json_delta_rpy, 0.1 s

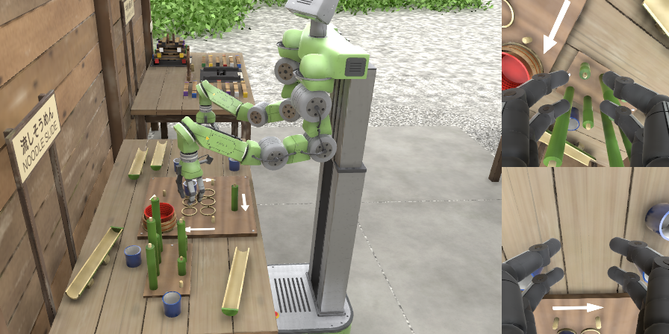R 440 -451 131, 0 0 -100, -100 0 0, 51, tips 19 -33 147, 18 34 146, -18 34 146, -18 -34 147. L 491 252 229, -1 0 -100, -50 87 0, 35, tips 19 25 147, 18 -26 147, -18 -25 147, -18 25 147. Base. Camera 422 1646 1086, -9 -88 -47, -100 8 3

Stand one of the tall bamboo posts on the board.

{"left": {"position": {"x": 6.9, "y": 18.3, "z": 3.4}}}
